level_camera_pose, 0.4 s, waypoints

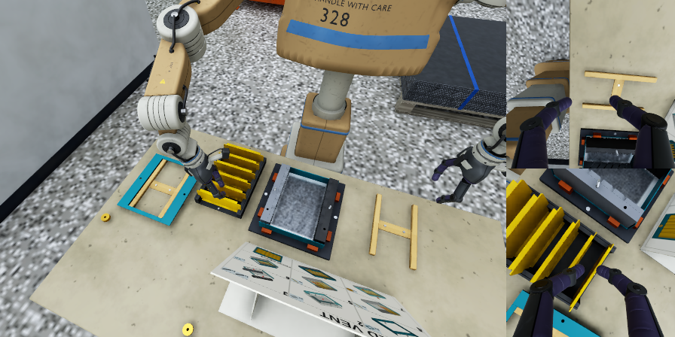R -97 643 371, 35 94 -3, 18 -10 -98, 17, tips 0 -17 146, 0 16 147. L 506 597 344, -8 100 2, -23 0 -97, 55, tips 0 36 146, 0 -36 147. Base. Camera 740, 0 82 57, 100 1 0
R476661343535594497518490402017t500500500i500500500 L626649336492600502477500403055t500500500i500500500 B500500500

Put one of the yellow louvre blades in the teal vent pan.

R472662341532594489469499405017
